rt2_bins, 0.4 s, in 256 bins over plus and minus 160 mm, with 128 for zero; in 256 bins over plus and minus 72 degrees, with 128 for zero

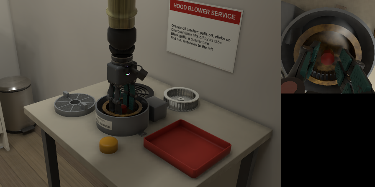R 716 -172 62, 0 0 -100, -97 26 0, 44. Camera 3 -684 532, 76 47 -44, 54 -84 2

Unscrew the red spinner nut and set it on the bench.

0 128 128 128 128 128 128 225
